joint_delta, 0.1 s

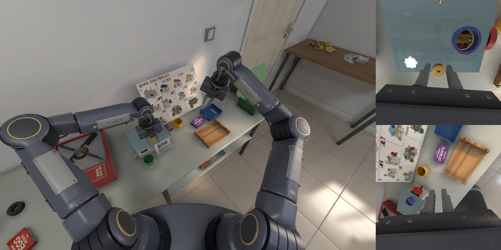R joints 22 71 97 72 95 -100 71, 582 -89 1093, 17 24 -95, -35 -89 -29, 13. L joints 35 52 62 102 113 -76 84, 466 178 941, 0 -1 -100, 52 -85 1, 35. Torso joints 547. Base. Camera 51 1 1556, 64 0 -77, 0 -100 0

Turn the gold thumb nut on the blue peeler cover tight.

R501501500501499501500500 L489487477498516516690465 T501
